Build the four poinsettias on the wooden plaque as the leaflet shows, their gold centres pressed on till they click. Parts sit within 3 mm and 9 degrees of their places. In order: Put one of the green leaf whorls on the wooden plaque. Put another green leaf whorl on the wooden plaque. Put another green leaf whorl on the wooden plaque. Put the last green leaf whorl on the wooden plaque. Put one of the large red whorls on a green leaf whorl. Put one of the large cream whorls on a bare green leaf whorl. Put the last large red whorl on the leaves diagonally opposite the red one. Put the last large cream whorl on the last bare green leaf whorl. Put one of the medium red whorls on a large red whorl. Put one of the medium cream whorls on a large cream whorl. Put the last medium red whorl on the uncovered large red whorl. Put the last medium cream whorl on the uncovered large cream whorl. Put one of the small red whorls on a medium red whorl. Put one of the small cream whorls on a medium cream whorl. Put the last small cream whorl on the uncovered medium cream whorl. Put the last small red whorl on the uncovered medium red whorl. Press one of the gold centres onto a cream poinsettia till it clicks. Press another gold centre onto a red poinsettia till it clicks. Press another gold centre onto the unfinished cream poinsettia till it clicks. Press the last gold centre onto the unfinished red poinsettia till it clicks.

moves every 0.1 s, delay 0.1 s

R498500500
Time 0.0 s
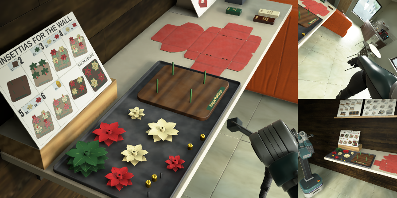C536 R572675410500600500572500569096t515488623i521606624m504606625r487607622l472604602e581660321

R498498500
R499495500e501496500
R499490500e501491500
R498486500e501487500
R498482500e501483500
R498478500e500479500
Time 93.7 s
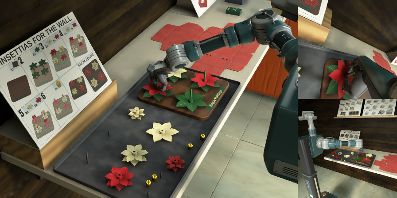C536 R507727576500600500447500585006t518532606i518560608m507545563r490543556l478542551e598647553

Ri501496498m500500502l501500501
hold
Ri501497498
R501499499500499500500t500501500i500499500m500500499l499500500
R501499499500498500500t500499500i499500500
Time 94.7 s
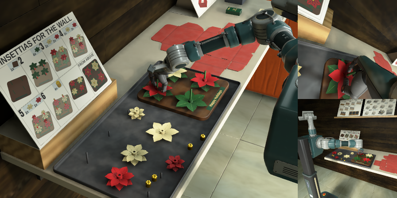C536 R507727576500600500446500584011t518528607i518564608m507545564r490542557l477541552e598647553

R500491499t500499500m500498505l501498503
R500487498m499500506l501499503e501494500
R501482498m499500506r500500502l501497504e502490501
R501473497r500500502l501498503
R501467494i500499500r500500502l501499503
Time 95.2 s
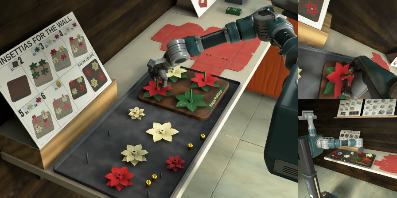C536 R507720576500600500446500584015t517526607i517568607m506544573r490541562l479539557e599644553

R501471476r500500502
R503484456r500500502
R503494443l500501501
R503499441500501500500r500499501e492498500
R503504441r500499501
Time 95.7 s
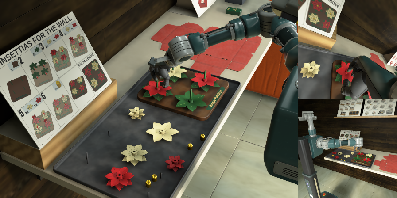C536 R508710562500600500446500584014t517526607i517568607m506543574r490541565l479539559e602641554

R503506442
R504510443500501499500
R503514445
R503522448500501500500e471512494
R503530455e471516492
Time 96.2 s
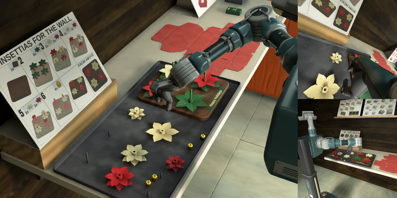C536 R509716530500600500448500585014t517526607i517568607m506543574r490540566l479539559e592644552

R502533470500501500500e478517493
R501531485e487515495
R501523495
R501515498
R501507498
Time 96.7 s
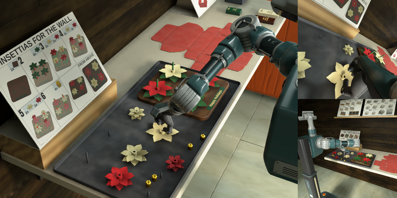C536 R510730519500600500449500586014t517526607i517568607m506543574r490540566l479539559e581651549

hold
R500500499
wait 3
R500502500500501500500
R500505500500502500500
R500508500500502500500
